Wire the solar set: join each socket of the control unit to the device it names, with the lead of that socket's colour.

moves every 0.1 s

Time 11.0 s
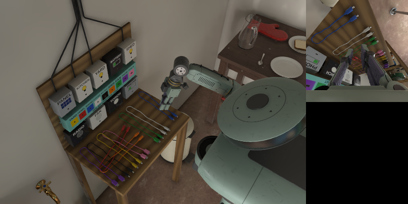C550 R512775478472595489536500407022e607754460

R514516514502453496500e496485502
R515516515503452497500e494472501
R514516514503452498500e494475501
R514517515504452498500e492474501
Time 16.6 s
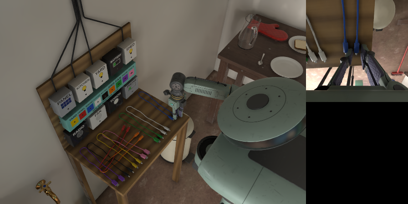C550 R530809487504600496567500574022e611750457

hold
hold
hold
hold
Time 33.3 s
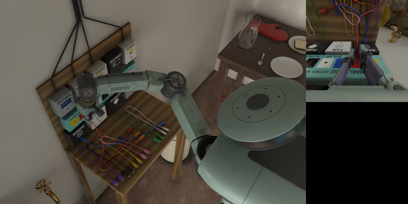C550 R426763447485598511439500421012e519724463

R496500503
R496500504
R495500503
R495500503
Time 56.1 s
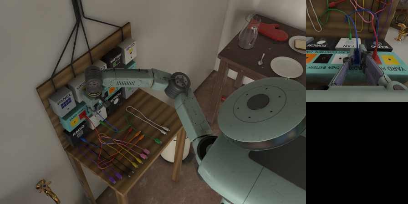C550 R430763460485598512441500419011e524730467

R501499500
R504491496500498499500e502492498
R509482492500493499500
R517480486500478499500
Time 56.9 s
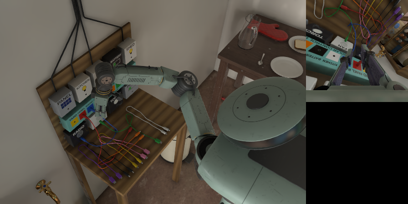C550 R441756451481598501498501400023e533731470

R526508479500449498500e518507506
R526514480500450498500e518505505
R527520479500450498500e515509505
R527524479501450498500e516506504
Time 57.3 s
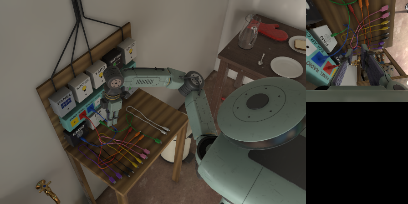C550 R452761442486598490563501422023e541734473

R527526479501450499500e512510504
R526528480500450499500e511507503
R526529481500451499500e509512504
R526530481501450499500e508505502
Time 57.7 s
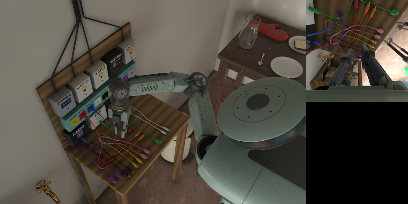C550 R463772434497599485598501481023e546738474

R526530480501451499500e504508502
R526529480501450500500e504509502
R525530482500452500500e504508502
R522536484500457500500e502511502
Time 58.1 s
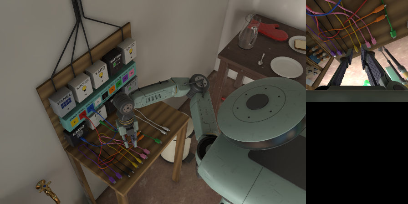C550 R473784426506599487588500548023e548741475

R519542486501464500500
R511538492500479500500
R505529496500491500500
R501515499500498500500
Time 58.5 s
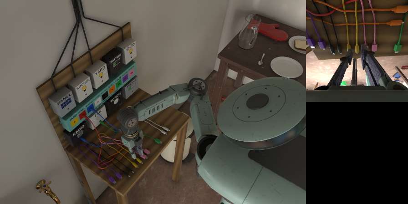C550 R478798423510599490567500575023e548749476

hold
hold
hold
hold
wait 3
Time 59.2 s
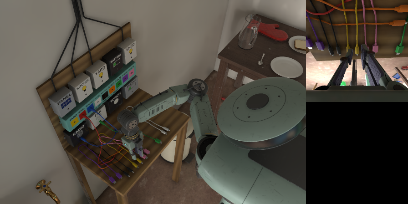C550 R479801422510599491566500575023e548750476

R502509500502499503495
R503518499504499505500e508505501
R503521499504499504500e507504501
R501518500
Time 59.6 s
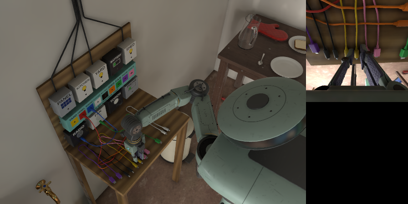C550 R480807422506600495565500576018e550751477

R500511500
hold
hold
R500502500499500500482
hold
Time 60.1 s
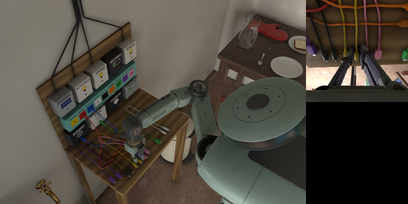C550 R479809422505600496565500576018e550752477

hold
hold
hold
hold
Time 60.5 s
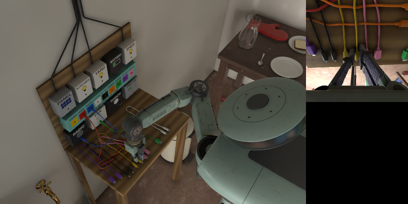C550 R480809422505600495565500576012e550752477

hold
hold
R499490499
R497477500
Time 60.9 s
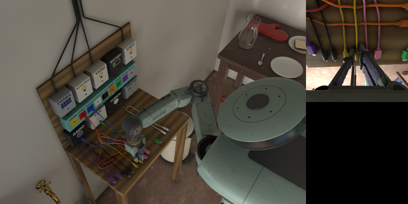C550 R479808422505600495565500576011e550752477

R491462506
R484453512500501499500e490475497
R477446517500504499500e485467494
R473447517500510499500e488453490
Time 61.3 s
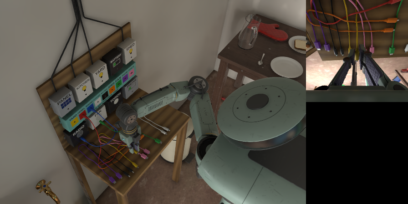C550 R474790426506600495567500575011e547743475

R471455513500525500500e488452487
R470464508499540500500e487466489
R471474504498548500500e487478491
R473480502498549500500e490480491
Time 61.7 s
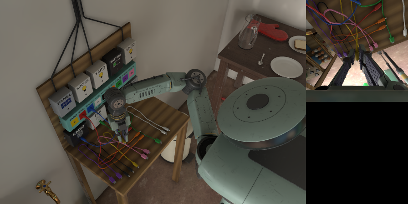C550 R462774430504599491594500535011e541728471

R474480502498549500500e492480491
R475480501498549501500e489493495
R474481502498550501500e487499497
R474482502498550501500e485503498
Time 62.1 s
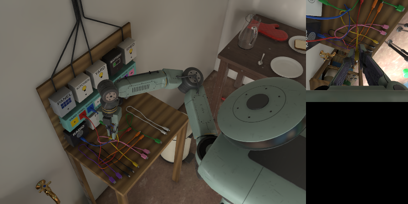C550 R451766431496599488594500467011e537724468

R474482502498550501500e486498496
R474482502498550502500e485499496
R474483502499550502500e483499495
R475486502499549502500e483496493
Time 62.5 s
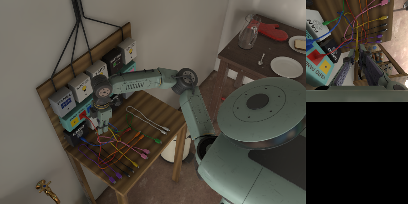C550 R442760432488599491558500419011e530724466

R475490502500549502500e482495492
R474492503500550503500e480493490
R474495502500550503500e477497489
R475498503500549503500e475498488
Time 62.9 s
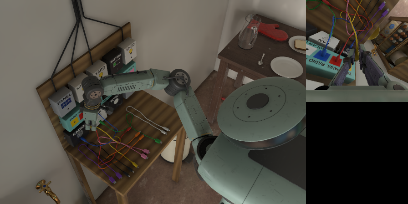C550 R430756433482598503483500401011e522721462

R476509505501542502500
R477519508501533502500
R480522510501518501500
R484517510500507501500
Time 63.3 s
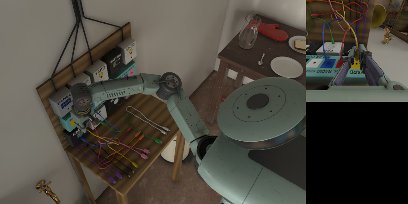C550 R422761435484598512442500419011e513722458

R491509507
hold
hold
hold
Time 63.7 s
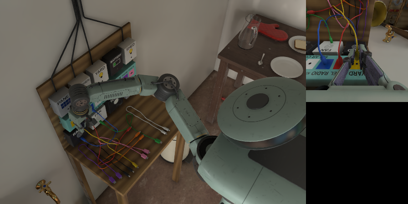C550 R418764437483598512440500420011e512724459

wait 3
R499500500
R497500502
R495500503
R495499503
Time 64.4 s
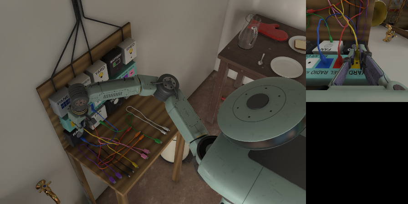C550 R417764438483598512440500420011e511724458

R495499503
R495499503
R495500503
R496499503
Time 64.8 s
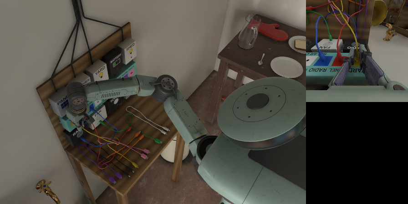C550 R416764439484598512440500420011e509725457

R496498504500500500500
R494498504e498497497
R494498504e498496497
R493498505
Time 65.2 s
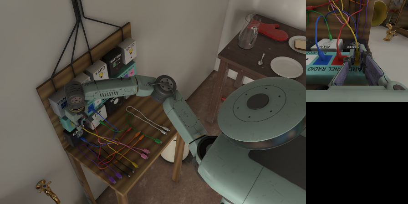C550 R415764440485598512440500420011e508724456

R493498505
hold
hold
hold
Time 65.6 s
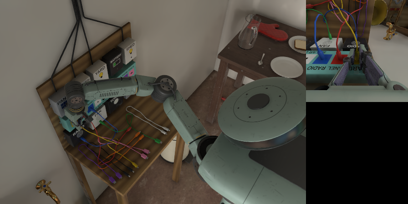C550 R414764440484598512440500420011e508724456

R498499502500500500511
R501499500
R504491498
R511482498499504499500
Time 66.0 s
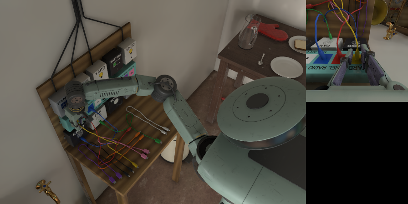C550 R415762440484598512440500420022e509724457

R527478504499516499500
R544483513498529498500e532482508
R555490524497539498500e542482512
R559496531496545498500e546486513
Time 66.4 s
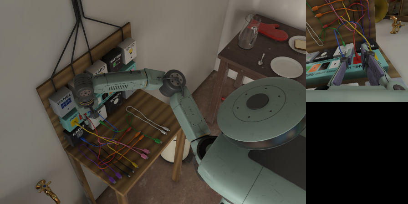C550 R430755445490598515416500445022e520717459

R559500535496549498500e548490512
R558502535496549498500e545500513
R558504536496549499500e546508515
R556508535496548500500
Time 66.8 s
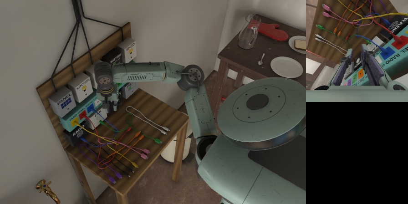C550 R450755457500599513400499503022e539717465

R548522530497541500500
R538537522497532500500
R522551513498518500500e525518509
R509557506499508500500
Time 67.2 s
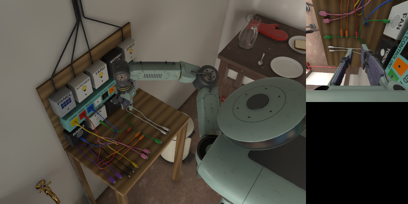C550 R468766468504600507415500553022e555722470

R501559501
R499560499
R497555496e496523507
R494546492e492517505
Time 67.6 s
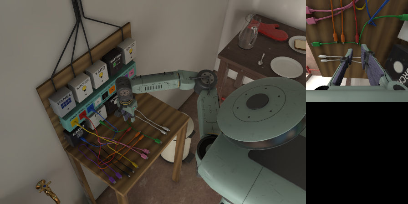C550 R469793469505600507417500555022e555733473

R490529486
R488513484
R491503489
R496500496
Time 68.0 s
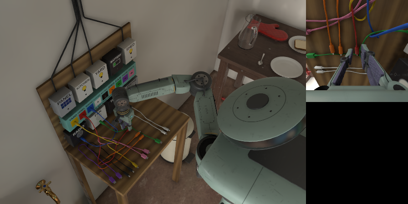C550 R465801463505600507417500555022e551736474

hold
hold
hold
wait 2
R502502500496498503500
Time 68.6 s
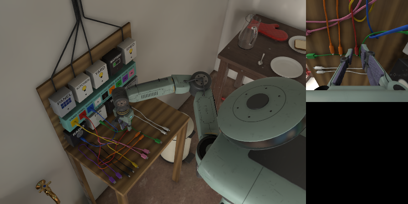C550 R465801463504600507417500555022e551736474

R503505500492497506500
R504509501490496507500
R503512500491497506500
R502513500495498504500
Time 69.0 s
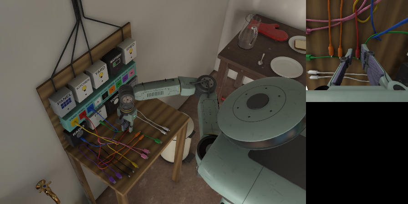C550 R466805463496600494414499551022e558743476

R501513500
R500508500
hold
hold
hold
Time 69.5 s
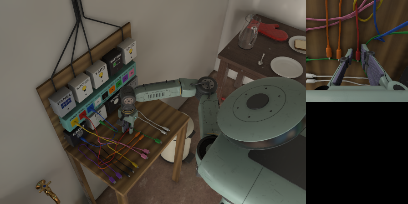C550 R466807463495600494414499551022e559746476

R499500501500500499495
R498500501500500499478
R498500501
hold
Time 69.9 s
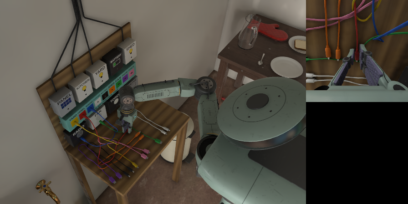C550 R465807463496600494414499551013e558746476

hold
hold
hold
hold
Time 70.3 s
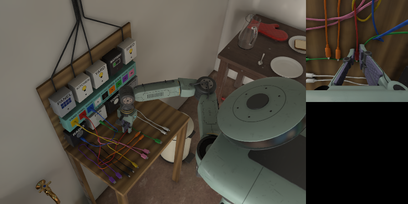C550 R465807463496600494414499551012e558746476

hold
R501491502e502493499
R503481504e504488498
R508472510e509485497
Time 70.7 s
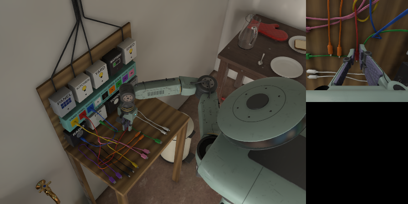C550 R466803465495600494414499551012e559744476

R511467514e512487497
R509457511e508482496
R503446505e501474494
R500441500500500500500e496471493
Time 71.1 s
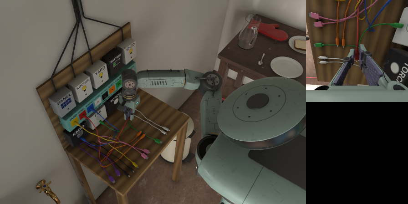C550 R469784468495600494414499551011e562736474

R499441499e494472492
R497440498500497500500e490471491
R492443494500493499500
R478453483502481499500
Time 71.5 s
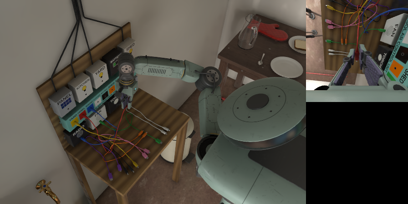C550 R467760467496600494411499545011e558725471

R464464472504468498500
R455473465505460498500e442487489
R452476463505458499500e441488485
R453477463505457501500e444490482
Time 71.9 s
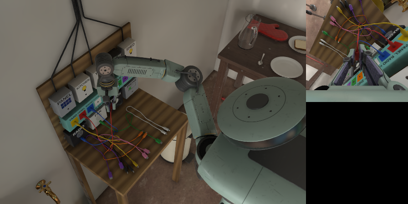C550 R451750455500600498400500498011e536719466

R453477463506457501500e447492478
R452477464506458502500e449492474
R453478464505458503500e452493472
R454480468504460503500e456495471
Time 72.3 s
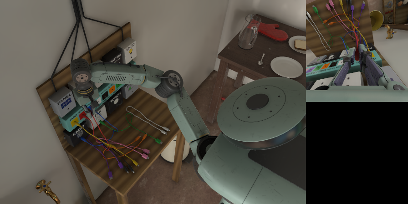C550 R430739438496600505423500436011e514716455

R458484476503467503500e464496473
R467492492502480503500
R477500505
R489503509
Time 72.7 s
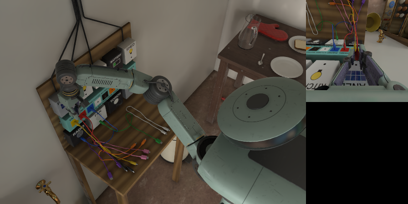C550 R417737435493600506441500419012e502715446

R496502505
hold
hold
hold
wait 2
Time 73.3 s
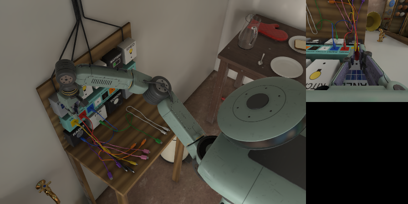C550 R417737436492600506441500419012e502715446

hold
R498499502
R496499503
R496499504
R496500504
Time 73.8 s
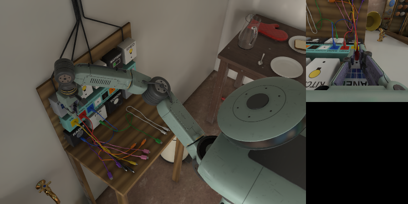C550 R416737437492600506441500419012e501715445

R496500503
R495500503
R495499503
R495499503
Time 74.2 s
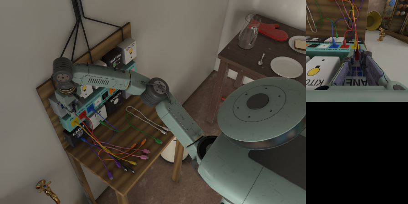C550 R414737438493600505441500419012e499716444

R495500504
R493500506
R493500506
R493500506
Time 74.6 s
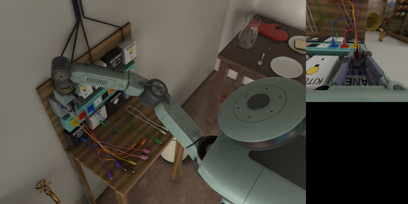C550 R414737438494600505441500419012e497716443

hold
R494500505
hold
hold
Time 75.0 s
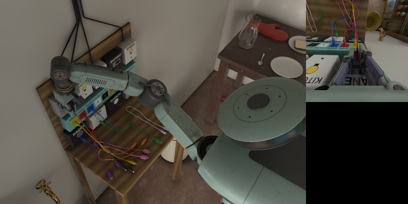C550 R413737439494600505441500419012e497716442

hold
R498500502500500501511
R501498499
R504491496500498502500
R511485492499493503500
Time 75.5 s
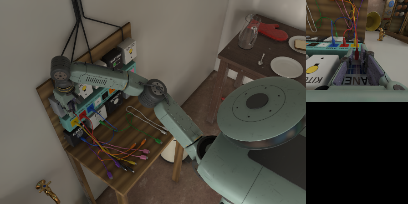C550 R413736438493600504442500419023e498716443

R523494483497479499500e517499514
R533513475495464494500e517509521
R537525472495454491500e514517522
R536528474496452490500e512516518
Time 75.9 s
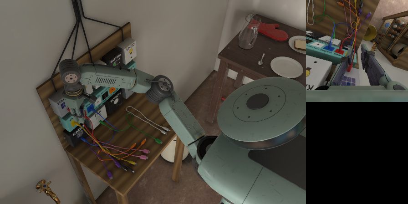C550 R425738430498600497481497402023e504718450

R532529477498452490500e508511512
R530531478499450490500e507506508
R528534480501451489500e504504505
R528536481503452488500e501502502
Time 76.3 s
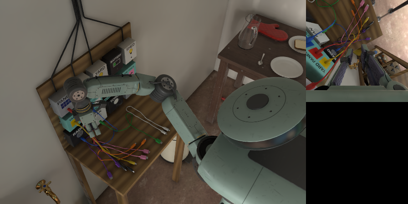C550 R438750421512599500547494412023e507721454

R527537482505452487500e498500499
R526537483507453487500e497499497
R526537483509452489500e494503497
R526537482509452491500e498498497
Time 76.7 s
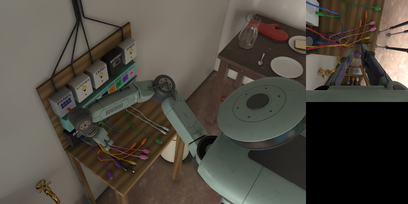C550 R448766414522595522590489459023e506721454

R526537482509452493500e501494497
R525536483510452495500e501497499
R524536482510453497500e499505503
R523537483510454498500e498508504
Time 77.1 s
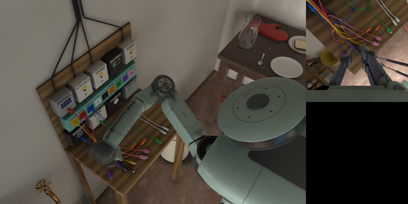C550 R459781407505589546596483523023e506721453

R518538489508461500500e500511506
R512538497505470501500e503513509
R504533506502483500500
R499524510
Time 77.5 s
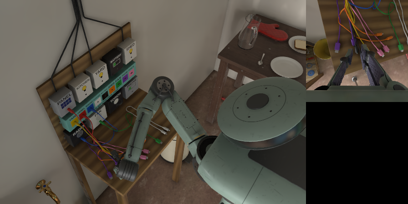C550 R464796405482584551577480560023e506725456

R498513508
hold
hold
hold
